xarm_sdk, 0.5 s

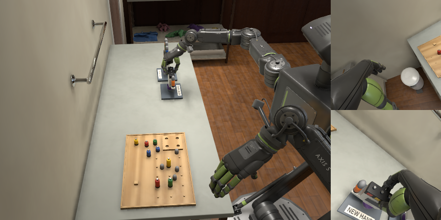R 349 -693 139, 2 0 -100, 98 -22 2, 24, tips 14 25 124, 23 64 125, 7 64 124, -10 43 56, -22 42 51. L 456 223 336, 0 0 -100, -100 0 0, 96, tips 15 12 123, 21 -106 124, 4 -106 125, -13 -107 122, -28 -104 102. Base. Camera 758 646 949, -21 -76 -61, -96 28 -1
right.set_servo_cartesian([348.9, -693.1, 139.2, 179.0, -0.5, 77.5])
right.set_gripper_position(210)
right.move_thumb(14.2, 25.4, 123.9)
right.move_index(23.0, 64.0, 125.1)
right.move_middle(7.1, 64.3, 124.3)
right.move_ring(-9.8, 43.1, 55.8)
right.move_little(-21.8, 41.7, 50.6)
left.set_servo_cartesian([455.5, 222.7, 336.1, 179.9, 0.1, -90.0])
left.set_gripper_position(850)
left.move_thumb(15.0, 12.0, 123.1)
left.move_index(21.1, -105.7, 124.2)
left.move_middle(4.0, -106.2, 125.3)
left.move_ring(-12.6, -106.9, 121.5)
left.move_little(-28.2, -104.4, 102.2)
base.move(0.0, 0.0, 0.0)

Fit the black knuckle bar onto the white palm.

right.set_servo_cartesian([349.0, -692.9, 142.0, 179.3, -0.4, 77.5])
right.set_gripper_position(79)
right.move_thumb(16.2, 43.3, 118.9)
right.move_index(22.0, 56.0, 122.2)
right.move_middle(6.1, 56.3, 121.4)
right.move_ring(-9.9, 43.3, 55.7)
right.move_little(-21.1, 41.0, 51.2)
left.set_servo_cartesian([455.8, 222.6, 335.9, 179.9, 0.1, -90.0])
